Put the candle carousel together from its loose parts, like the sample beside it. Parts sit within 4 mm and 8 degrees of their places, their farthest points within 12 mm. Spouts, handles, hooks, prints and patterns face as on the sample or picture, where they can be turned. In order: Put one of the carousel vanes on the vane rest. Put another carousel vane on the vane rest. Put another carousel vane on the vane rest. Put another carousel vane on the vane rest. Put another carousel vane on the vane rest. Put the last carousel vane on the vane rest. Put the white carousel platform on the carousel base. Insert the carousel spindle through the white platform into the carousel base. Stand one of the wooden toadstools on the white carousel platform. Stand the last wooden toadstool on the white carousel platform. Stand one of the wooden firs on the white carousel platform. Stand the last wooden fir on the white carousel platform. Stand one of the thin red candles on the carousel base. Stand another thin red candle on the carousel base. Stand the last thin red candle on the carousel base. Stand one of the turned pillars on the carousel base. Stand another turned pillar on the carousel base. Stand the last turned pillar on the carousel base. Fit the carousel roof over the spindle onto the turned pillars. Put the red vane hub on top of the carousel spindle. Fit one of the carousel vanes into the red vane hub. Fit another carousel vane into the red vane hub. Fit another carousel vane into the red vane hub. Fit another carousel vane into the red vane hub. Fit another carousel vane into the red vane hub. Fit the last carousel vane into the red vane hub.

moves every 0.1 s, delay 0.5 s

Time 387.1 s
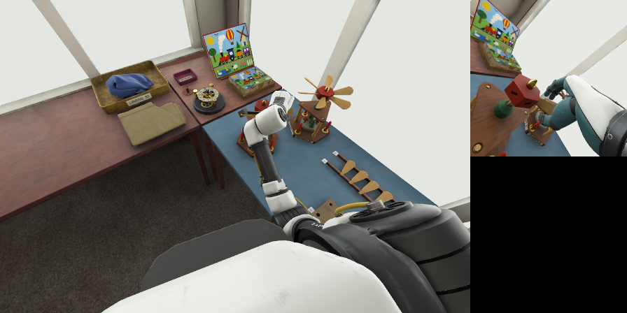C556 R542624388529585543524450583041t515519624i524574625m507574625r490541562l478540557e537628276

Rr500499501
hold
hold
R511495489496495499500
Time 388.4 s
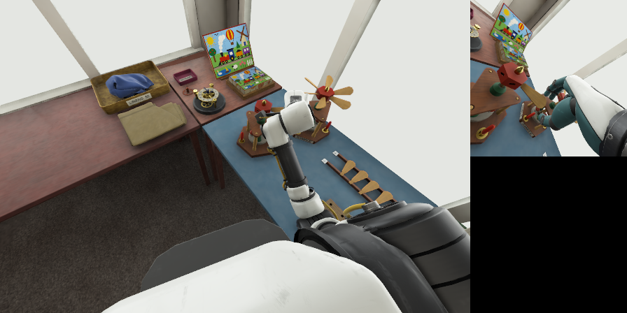C556 R551617375524590536507462592041t515519624i524574625m507575625r490540566l479540559e558627272

R532531497482486499500
R534532498483486501500
R536532497485487503500
R538530495488488505500
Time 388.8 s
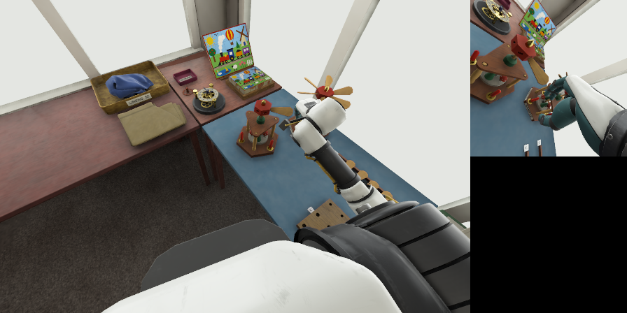C556 R563624368525595519486484598041t515519624i524574625m507575625r490540566l479540559e592609270

R541527493490489506500
R542524491493490506500
R542523489496490507500
R544522487499491508500
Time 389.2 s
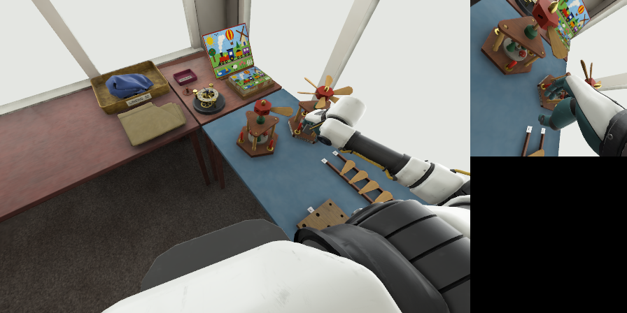C556 R576638365525597498466511593041t515519624i524574625m507575625r490540566l479540559e611580273

R543521486502492508500
R541521484504493508500
R536521483505494508500
R530520483506495507500
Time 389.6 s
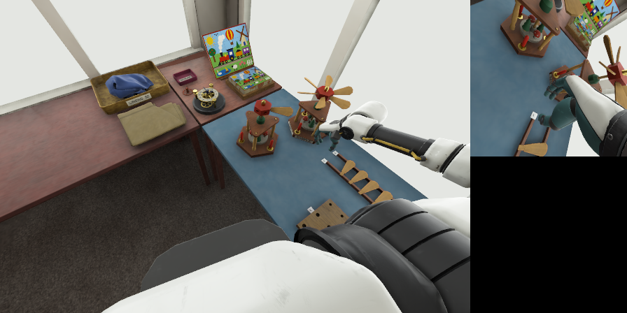C556 R596652361518597486448521583041t515519624i524574625m507575625r490540566l479540559e615565276

R521515486505497505500
R514510489504498502500
R508506493503499501500
R504503495502499501500
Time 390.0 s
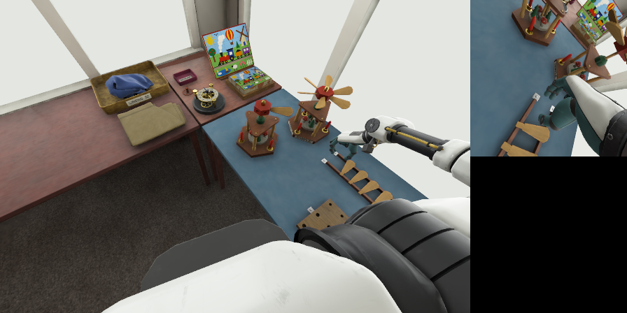C556 R613661356509599490438513578041t515519624i524574625m507575625r490540566l479540559e614568275

R501500497
hold
hold
hold
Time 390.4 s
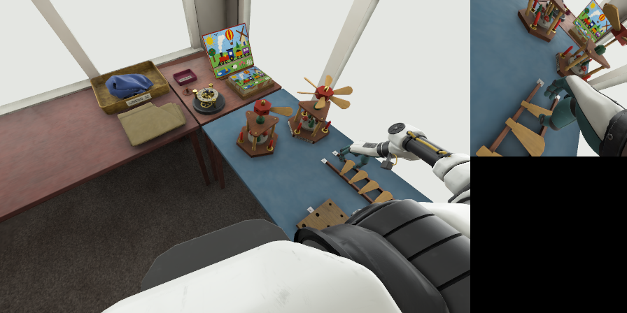C556 R623669351501600498434502575041t515519624i524574625m507575625r490540566l479540559e612577274

hold
hold
R498497500
hold
hold
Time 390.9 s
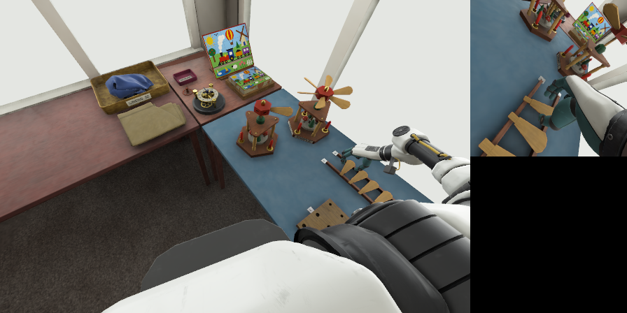C556 R625670350500600500433500574041t515519624i524574625m507575625r490540566l479540559e612579274

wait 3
R498507499
R497515500
R497517499
R498512499
R498506499
hold
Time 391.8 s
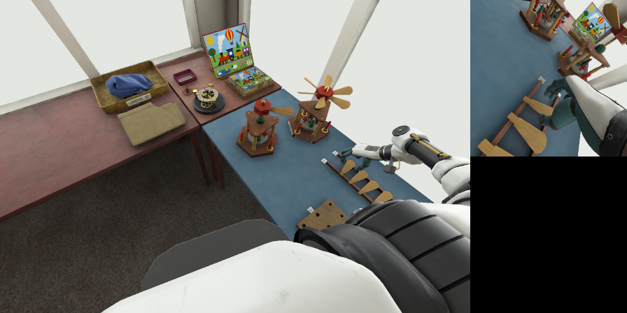C556 R625670350500600500433500574041t515519624i524574625m507575625r490540566l479540559e611580274

hold
Rt500505500i500495500m500495500
hold
Rt500505500m500495500
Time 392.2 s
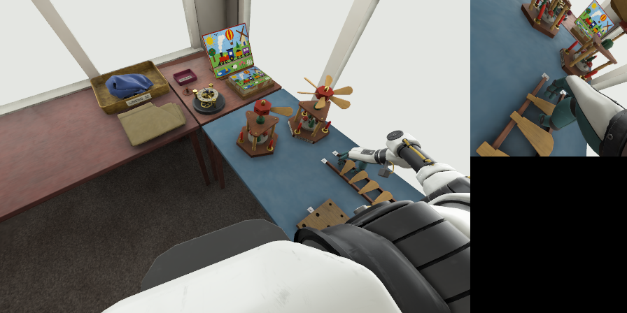C556 R624677350500600500433500574041t515519624i524574625m507575625r490540566l479540559e607587275

Rt500504500i500495500m500495500
Rt500504500m500495500
Rt500504500i500495500m500495500
Rt500504500i500495500m500495500
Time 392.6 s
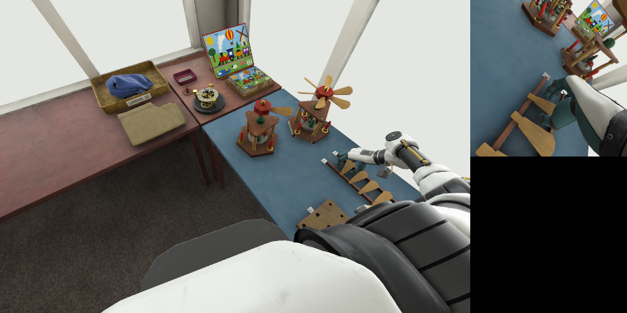C556 R624678350500600500433500574034t515522624i524571625m507571625r490540566l479540559e607588275

Rt500499500i500495500m500500499
Ri500495500m500500499
Rt500506499i499499500m500496499
Rt501515497i499497499m499493499r500500498l500500498
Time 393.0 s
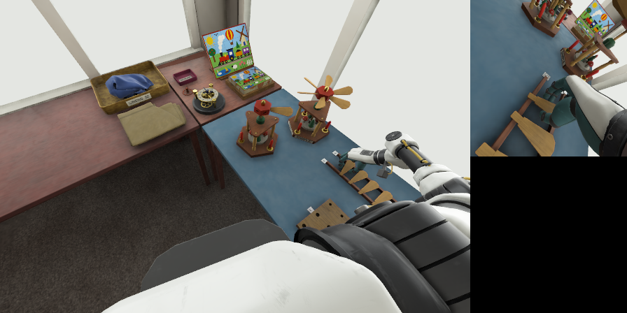C556 R624678350500600500433500574025t515526625i524566625m507566626r490540566l479540559e607588275

Rt502520495i499495498m499491498r500500497
R498497499t502520494i499493497m499491496r500500497l501500497
R499492499i499492497m500489495r500500497
R499485499t501518495r500500497l501500498
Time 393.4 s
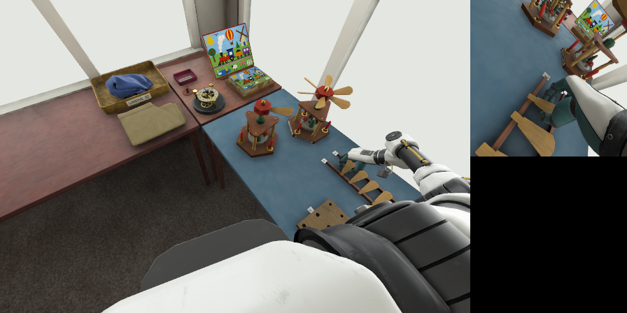C556 R624678350500600500433500574024t515525625i524562626m507565625r490540566l479540559e607588275

R498479499r500500497l500500498
R498478499m499489496r500500497l500500498
R498485499
R498493499r500501497l500501498
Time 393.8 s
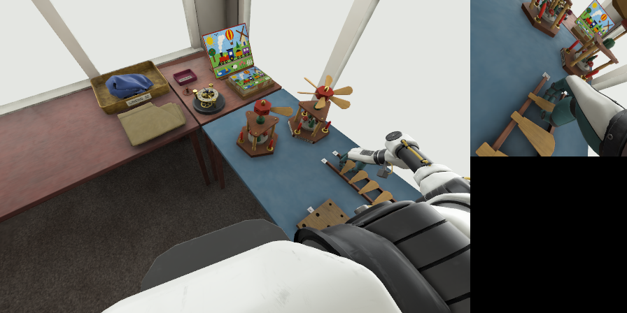C556 R624677350500600500433500574020t516528624i524563625m506564626r490540563l479540556e607587275

hold
hold
R488486504499497502500r499501499l500501499
R477474509498494503500
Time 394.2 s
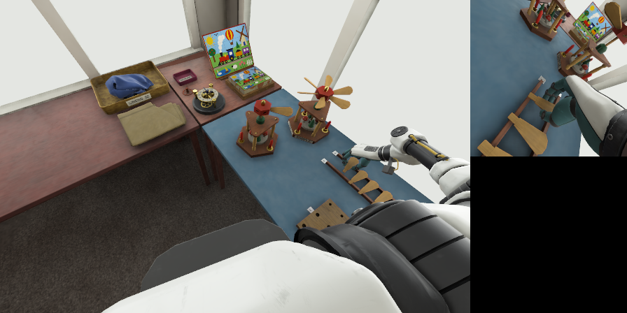C556 R624670350500600500433500574021t516528625i524562625m507564625r490540559l479540554e611580274

R469466512498492503500
R463465512498492504500r500501499l500501499
R459465512499492504500
R459466512499492504500
